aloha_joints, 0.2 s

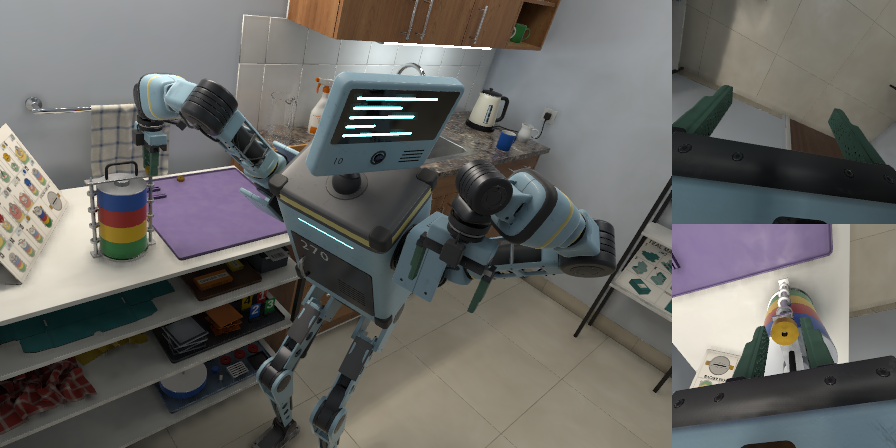R joints 163 -1 92 116 -131 -71 -92, 240 -569 264, 0 0 -100, 26 97 0, 37. L joints 30 123 40 113 -41 108 -137, 305 342 425, 0 0 -100, 0 100 0, 110. Torso joints 386. Base. Camera 1034 492 921, -76 -41 -50, -56 80 20
[0.532, 2.144, 0.701, 1.966, -0.708, 1.893, -2.392, 1.00, 2.847, -0.012, 1.606, 2.018, -2.293, -1.247, -1.603, 0.34, 0.386, 0.000, 0.000, 0.000]

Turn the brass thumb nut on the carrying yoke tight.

[0.533, 2.145, 0.701, 1.966, -0.708, 1.894, -2.392, 1.00, 2.864, -0.012, 1.616, 2.018, -2.307, -1.236, -2.027, 0.34, 0.386, 0.000, 0.000, 0.000]
